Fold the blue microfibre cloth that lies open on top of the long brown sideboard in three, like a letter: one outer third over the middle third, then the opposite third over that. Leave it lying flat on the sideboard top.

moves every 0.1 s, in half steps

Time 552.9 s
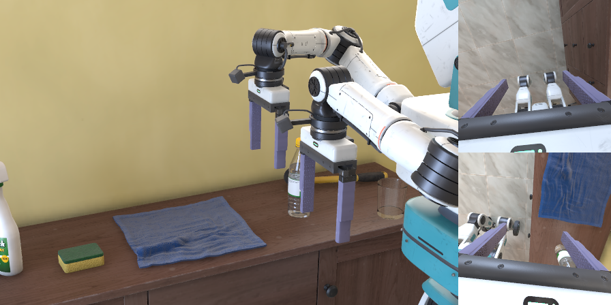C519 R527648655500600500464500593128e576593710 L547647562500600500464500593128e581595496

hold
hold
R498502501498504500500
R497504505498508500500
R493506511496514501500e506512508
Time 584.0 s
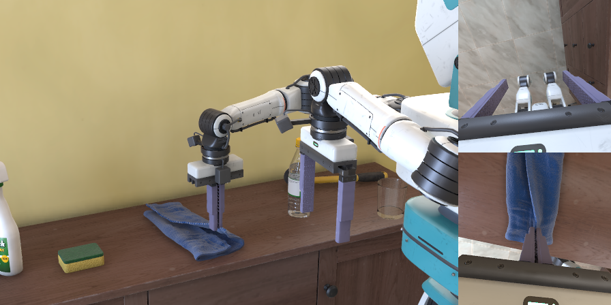C519 R497696661500600500586500551003e557624706 L547647562500600500464500593128e581595496

hold
R498500500
R491500494
R483500485
R467502475
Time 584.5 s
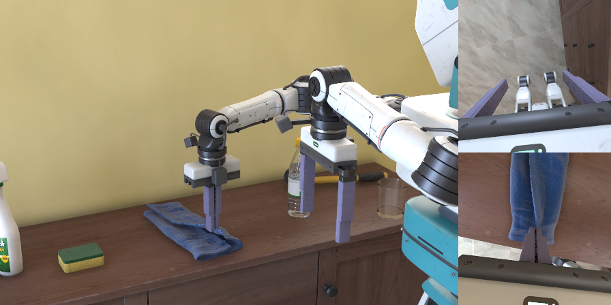C519 R494696659500600500586500551003e555624705 L547647562500600500464500593128e581595496

R454508468
R451516465
R454522468
R470524480
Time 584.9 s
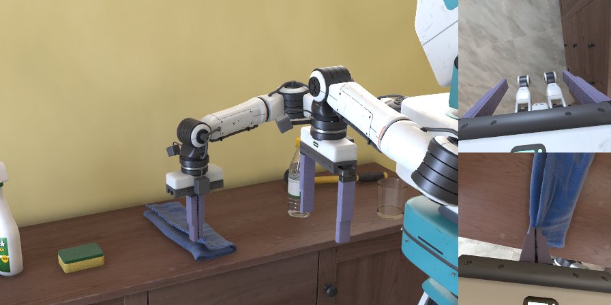C519 R484700652501600500586500551003e546625696 L547647562500600500465500593128e581595496

R487520493
R498510501
R500504500
hold
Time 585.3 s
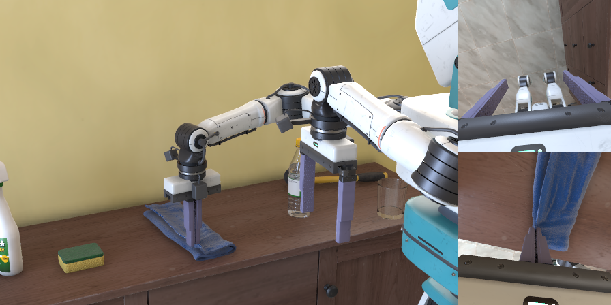C519 R483702652500600500586500551003e544626695 L547647562500600500464500593128e581595496

R500500500
R500500500500500500516
hold
R498500500
hold
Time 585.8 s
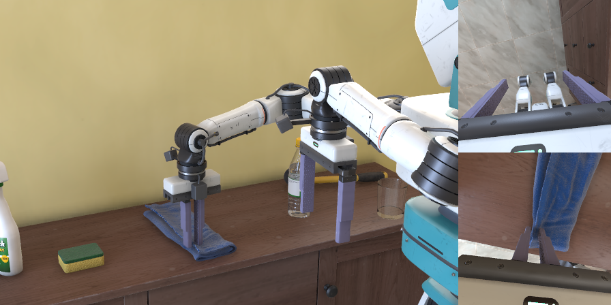C519 R483702652500600500586500551019e544626695 L547647562500600500464500593128e581595496

R500500500500500500517
R499502498
R495502497
R487502493
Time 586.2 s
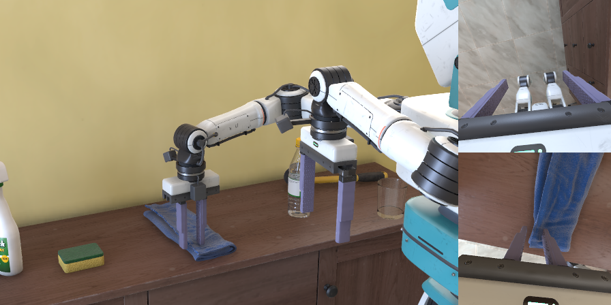C519 R482702651500600500586500551036e544626694 L547647562500600500464500593128e581595496

R481500487
R467492477
R456478470500500500512
R469450466
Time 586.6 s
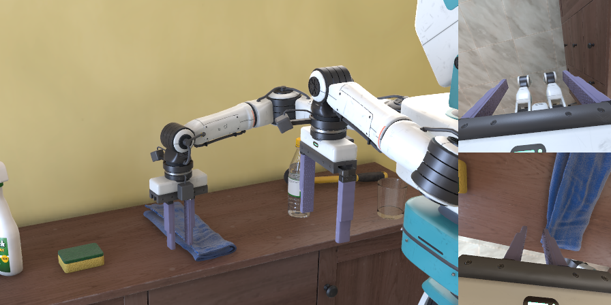C519 R475699646501600499586500551036e539626687 L547647562500600500464500593128e581595496

R492424465502500500534
R515414467e497464495 Le500500502
R529416468
R541420469
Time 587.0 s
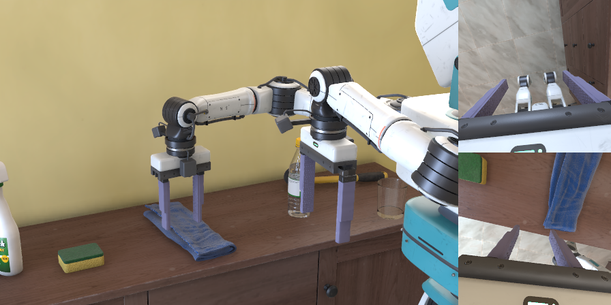C519 R478681639500600500586500551070e537620685 L547647562500600500464500593128e581595497

R546426466498500500500
R546438466
R541452469
R531470475
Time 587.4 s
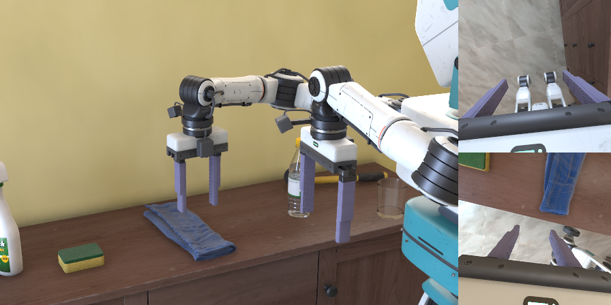C519 R488668632499600500586501551070e538615686 L547647562500600500464500593128e581595497

R519484482
R508496492
R503500497
hold
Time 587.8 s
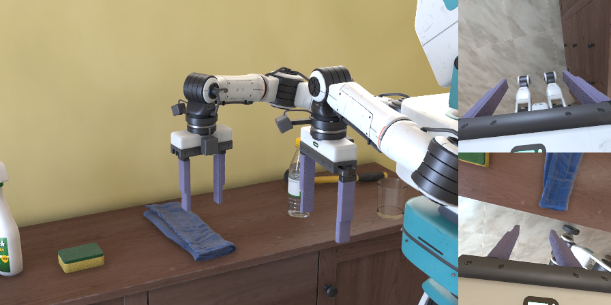C519 R489667630500600500586500551070e538615686 L547647562500600500464500593128e581595496

hold
hold
hold
hold
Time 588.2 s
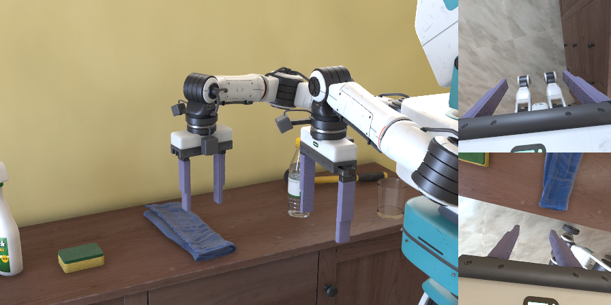C519 R489667630500600500586500551070e538615686 L547647562500600500464500593128e581595496

hold
hold
hold
hold
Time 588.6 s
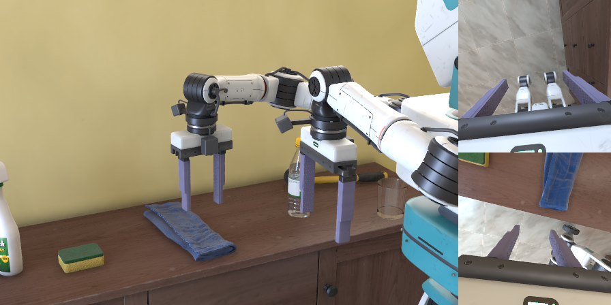C519 R489667630500600500586500551070e538615686 L547647562500600500464500593128e581595496

done
